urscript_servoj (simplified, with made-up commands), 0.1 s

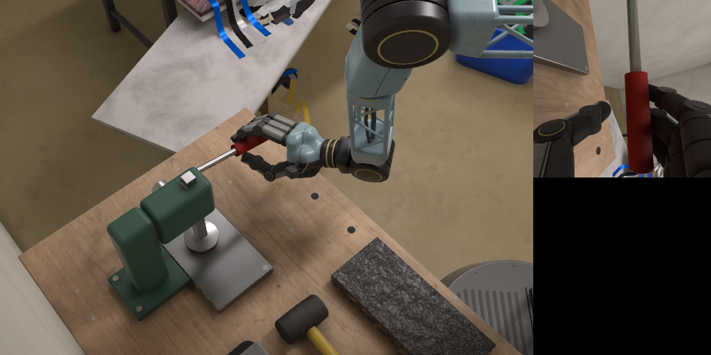R joints -5 82 -12 106 14 -79 39, 805 -128 136, 94 -24 -26, 13 -47 88, 30, tips 0 -28 176, 30 32 179, 0 25 178, -30 25 178. Torso joints 875. Camera 680 688 1216, 6 -56 -82, -100 -8 -2
servoj([-0.0864, 1.4351, -0.2100, 1.8428, 0.2363, -1.3779, 0.6767])
rq_move(205)
set_thumb([0.000, -0.028, 0.176])
set_index([0.030, 0.032, 0.179])
set_middle([0.000, 0.025, 0.178])
set_ring([-0.030, 0.025, 0.178])
set_torso([0.875])

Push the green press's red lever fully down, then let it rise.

servoj([-0.0843, 1.4481, -0.2059, 1.8337, 0.2298, -1.3918, 0.6845])
set_index([0.030, 0.019, 0.176])
set_middle([0.000, 0.026, 0.178])
set_ring([-0.030, 0.026, 0.178])
